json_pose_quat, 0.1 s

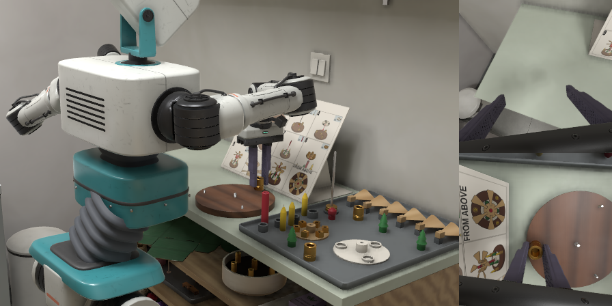R 501 41 46, 0 -1 -100, -98 19 0, 29. L 371 474 159, 47 17 -87, 34 -94 0, 128. Base. Camera -683 -1168 618, 64 72 -28, 75 -66 2
{"right": {"position": [0.501, 0.041, 0.046], "rotation": [0.002, 0.636, -0.772, 0.002], "gripper": 0.029}, "left": {"position": [0.371, 0.474, 0.159], "rotation": [0.044, -0.951, -0.168, -0.256], "gripper": 0.128}, "base": [0.000, 0.000, 0.000]}

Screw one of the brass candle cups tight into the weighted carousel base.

{"right": {"position": [0.501, 0.041, 0.044], "rotation": [0.002, 0.638, -0.770, 0.002], "gripper": 0.042}}
